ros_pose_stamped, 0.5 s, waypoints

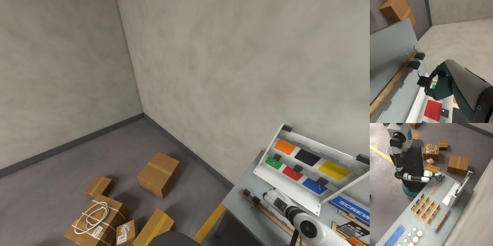R 480 -229 105, 64 -26 -73, 37 93 0, 14, tips 15 26 124, 15 67 125, 6 44 64, -10 41 58, -21 40 53. Base. Camera 68 33 751, 72 35 -60, 43 -90 0
pose: {position: {x: 0.4802, y: -0.2291, z: 0.1049}, orientation: {x: 0.176, y: 0.913, z: -0.070, w: 0.362}}
gripper: {position: 0.0142}
thumb: {thumb_x: 0.0151, thumb_y: 0.0261, thumb_z: 0.1244}
index: {index_x: 0.0155, index_y: 0.0668, index_z: 0.1253}
middle: {middle_x: 0.0062, middle_y: 0.0439, middle_z: 0.0645}
ring: {ring_x: -0.0095, ring_y: 0.0410, ring_z: 0.0580}
little: {little_x: -0.0211, little_y: 0.0400, little_z: 0.0526}
base: {forward: 0.0000, left: 0.0000, turn_left: 0.000}

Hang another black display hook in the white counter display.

pose: {position: {x: 0.5726, y: -0.2374, z: 0.1936}, orientation: {x: 0.176, y: 0.913, z: -0.070, w: 0.361}}
gripper: {position: 0.0000}
thumb: {thumb_x: 0.0159, thumb_y: 0.0341, thumb_z: 0.1230}
index: {index_x: 0.0164, index_y: 0.0590, index_z: 0.1235}
middle: {middle_x: 0.0062, middle_y: 0.0446, middle_z: 0.0642}
ring: {ring_x: -0.0105, ring_y: 0.0420, ring_z: 0.0570}
little: {little_x: -0.0211, little_y: 0.0408, little_z: 0.0521}
base: {forward: 0.0000, left: 0.0001, turn_left: 0.000}
